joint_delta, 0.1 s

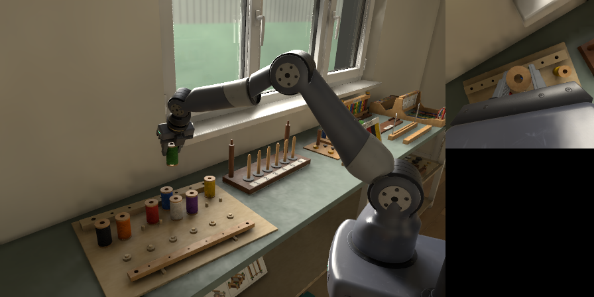R joints 2 52 53 -21 51 44, 738 -86 212, 41 -30 -86, -59 -81 0, 41. Torso joints 455. Base. Camera 160 793 649, 37 -85 -38, -91 -40 1

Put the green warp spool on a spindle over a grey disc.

R538468541486504533490
